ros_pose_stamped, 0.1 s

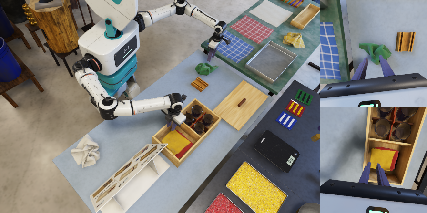R 554 -167 152, 0 0 -100, 97 -23 0, 23. L 509 496 120, 0 0 -100, -7 -100 0, 44. Base. Camera 758 -686 1211, -26 48 -84, 85 53 4
right_pose: {position: {x: 0.5544, y: -0.1669, z: 0.1520}, orientation: {x: -0.784, y: -0.620, z: 0.000, w: 0.002}}
right_gripper: {position: 0.0225}
left_pose: {position: {x: 0.5085, y: 0.4956, z: 0.1200}, orientation: {x: 0.999, y: -0.037, z: 0.001, w: 0.000}}
left_gripper: {position: 0.0440}
base: {forward: 0.0000, left: 0.0000, turn_left: 0.000}

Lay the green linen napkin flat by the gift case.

right_pose: {position: {x: 0.5545, y: -0.1670, z: 0.1519}, orientation: {x: -0.784, y: -0.620, z: 0.000, w: 0.002}}
left_pose: {position: {x: 0.5158, y: 0.5080, z: 0.1110}, orientation: {x: 1.000, y: 0.024, z: 0.001, w: 0.000}}
